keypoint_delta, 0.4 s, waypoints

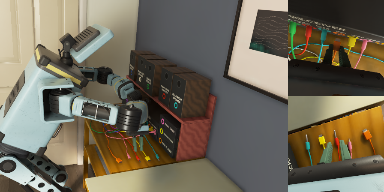R 38 718 1214, 13 93 -34, -94 0 -34, 22. L 63 715 1492, 33 93 15, 41 1 -91, 17. Base. Camera 1537, 3 33 94, 100 -9 0

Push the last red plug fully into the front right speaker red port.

R500499500500501501500501501 L501502502495499514509500483 B500500500
